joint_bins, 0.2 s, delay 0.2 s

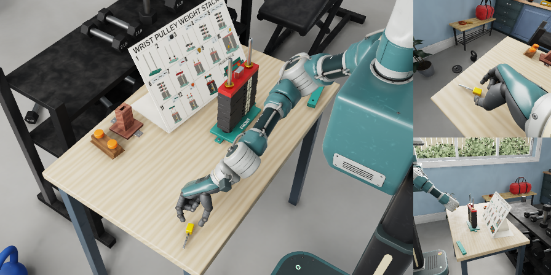R joints 47 16 -97 103 8 -54 98, 367 208 41, -14 43 -89, 95 32 0, 20, tips 15 22 124, 16 71 125, 6 43 74, -10 40 66, -21 39 60. Torso joints 732. Base. Camera -33 730 1108, 37 -55 -75, -83 -56 0

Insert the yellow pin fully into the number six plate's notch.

129 127 124 124 126 131 132 54 128 128 128 128 128 128 128 128 128 128 128 128 128 128 128 128 128 128 128
